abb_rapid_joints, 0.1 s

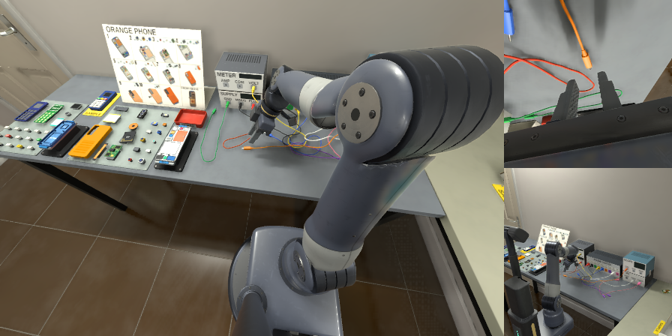R joints -18 23 89 27 67 -92, 439 221 893, -7 42 -91, -99 -16 0, 29. Torso joints 343. Base. Camera 10 163 1355, 53 7 -84, 13 -99 0
MoveAbsJ [-17.8,22.6,88.8,27.1,67.3,-91.9], vmax, fine, tool0;
g_MoveTo 29.5;
Set_torso [343.0];
Set_base [0.0,0.0,0.0];

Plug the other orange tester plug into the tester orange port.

MoveAbsJ [-18.0,23.1,89.5,27.3,66.1,-92.3], vmax, fine, tool0;
g_MoveTo 23.5;
